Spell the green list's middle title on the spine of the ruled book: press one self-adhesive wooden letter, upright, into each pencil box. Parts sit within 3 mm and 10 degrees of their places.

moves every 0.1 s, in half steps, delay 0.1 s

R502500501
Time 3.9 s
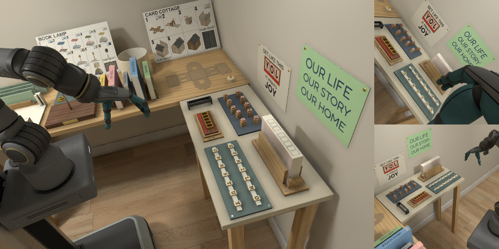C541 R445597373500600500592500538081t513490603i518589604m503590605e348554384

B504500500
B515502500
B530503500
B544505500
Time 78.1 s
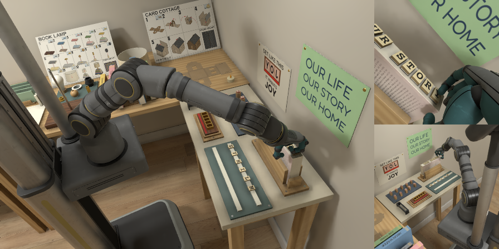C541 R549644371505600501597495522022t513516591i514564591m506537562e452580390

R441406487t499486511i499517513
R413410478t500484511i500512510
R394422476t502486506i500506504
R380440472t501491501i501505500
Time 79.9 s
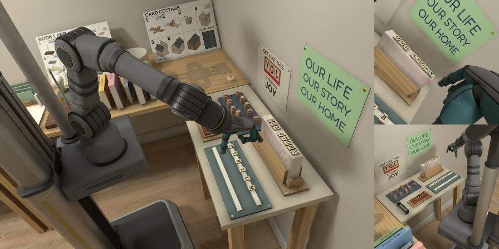C541 R515622364505600501597495522061t513490603i513589604m506537562e424558395

hold
hold
hold
hold
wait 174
done
